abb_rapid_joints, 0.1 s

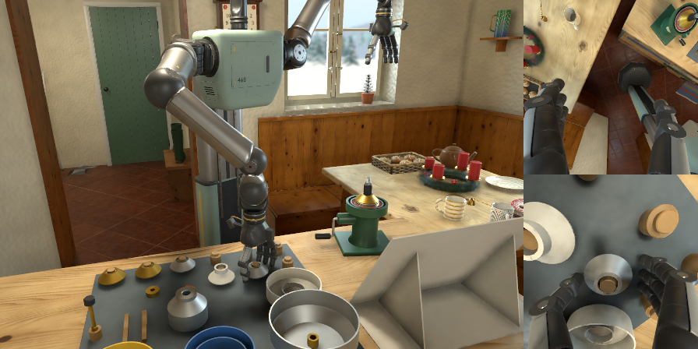R joints 79 42 -122 85 -51 -4 25, 507 -299 31, -1 1 -100, -32 95 1, 82, tips 0 -51 145, 23 48 147, 0 49 147, -23 48 147. L joints 9 140 6 115 -78 52 -151, 365 429 566, 0 0 -100, 0 -100 0, 126, tips 0 76 145, 23 -74 147, 0 -74 147, -23 -74 147. Torso joints 923. Base. Camera 1231 -857 607, -74 60 -31, 63 77 -2
T_ROB_R: MoveAbsJ [79.5,41.5,-121.5,84.7,-50.7,-3.8,25.1], vmax, fine, tool0;
T_ROB_R: g_MoveTo 82.2;
T_ROB_R: Set_thumb [0.0,-51.0,145.2];
T_ROB_R: Set_index [23.0,48.4,147.0];
T_ROB_R: Set_middle [0.0,48.9,146.8];
T_ROB_R: Set_ring [-23.0,48.5,146.6];
T_ROB_L: MoveAbsJ [8.7,140.4,6.1,115.0,-78.4,51.5,-150.7], vmax, fine, tool0;
T_ROB_L: g_MoveTo 126.1;
T_ROB_L: Set_thumb [0.0,75.7,144.9];
T_ROB_L: Set_index [23.0,-74.0,146.6];
T_ROB_L: Set_middle [0.0,-74.0,146.5];
T_ROB_L: Set_ring [-23.0,-74.0,146.5];
Set_torso [922.6];
Set_base [0.0,0.0,0.0];

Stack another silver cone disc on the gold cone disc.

T_ROB_R: g_MoveTo 72.6;
T_ROB_R: Set_thumb [0.0,-46.6,145.2];
T_ROB_R: Set_index [23.0,44.9,147.0];
T_ROB_R: Set_middle [0.0,43.9,146.8];
T_ROB_R: Set_ring [-23.0,44.0,146.6];
T_ROB_L: MoveAbsJ [8.8,140.4,6.1,115.0,-78.4,51.5,-150.7], vmax, fine, tool0;
Set_base [0.1,0.1,0.0];
